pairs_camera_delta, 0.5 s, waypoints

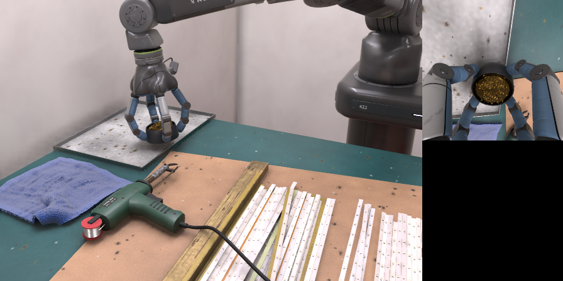R -109 -22 1104, 12 93 35, 35 29 -89, 63, tips 0 -40 146, 40 1 146, -1 39 146, -39 0 146. Camera 472, -1 -91 -41

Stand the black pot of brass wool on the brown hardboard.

position x=+56 y=-5 z=-76 rotation rx=+1.9 ry=-2.4 rz=+2.7 grip=-15 thumb thumb_x=+0 thumb_y=+19 thumb_z=-6 index index_x=-27 index_y=-2 index_z=-9 middle middle_x=+1 middle_y=-27 middle_z=-10 ring ring_x=+26 ring_y=+0 ring_z=-9
